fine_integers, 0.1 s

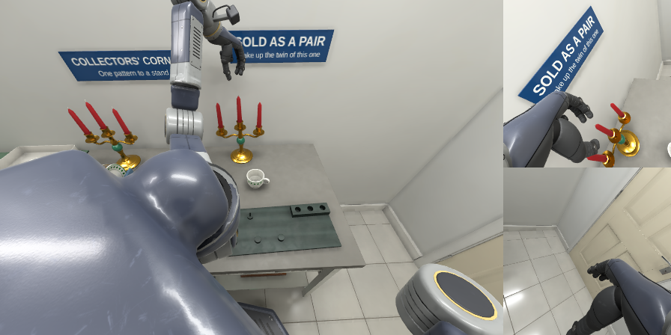R 398 -338 192, 0 0 -100, 100 0 0, 96, tips 15 -12 123, 21 106 124, 4 106 125, -13 107 122, -28 104 102. L 407 644 440, 4 0 -100, -93 -37 -4, 37, tips 15 -21 124, 24 -72 125, 6 -72 125, -10 -40 66, -21 -39 60. Base. Head 55 46. Camera 79 68 664, 39 57 -72, 82 -57 0
39835,-33834,19224,-22196,-22205,33,9600,1494,-1202,12307,2112,10563,12424,394,10632,12533,-1255,10667,12163,-2816,10435,10223,40679,64396,43962,-25763,17540,-509,3670,1459,-2071,12422,2424,-7239,12548,643,-7245,12514,-973,-4046,6599,-2144,-3887,5965,0,0,0,9625,8044

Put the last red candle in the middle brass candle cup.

done
